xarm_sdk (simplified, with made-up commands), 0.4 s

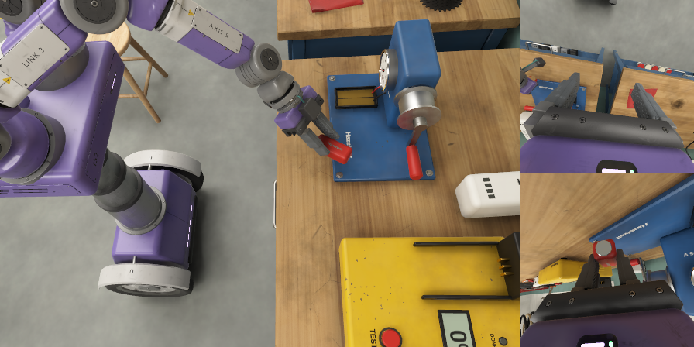R 654 -80 957, 60 -37 -71, 52 85 0, 34. L 485 238 1161, 0 0 -100, 0 100 0, 94. Camera 593 -517 1698, -10 44 -89, 99 2 -10
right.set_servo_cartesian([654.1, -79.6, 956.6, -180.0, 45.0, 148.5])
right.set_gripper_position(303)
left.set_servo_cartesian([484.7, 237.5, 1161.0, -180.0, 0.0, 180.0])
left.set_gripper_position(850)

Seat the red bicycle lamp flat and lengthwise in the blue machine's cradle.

right.set_servo_cartesian([688.4, 11.6, 953.2, -179.8, 45.0, 166.4])
right.set_gripper_position(213)
left.set_servo_cartesian([484.6, 237.5, 1161.0, -180.0, 0.0, 180.0])
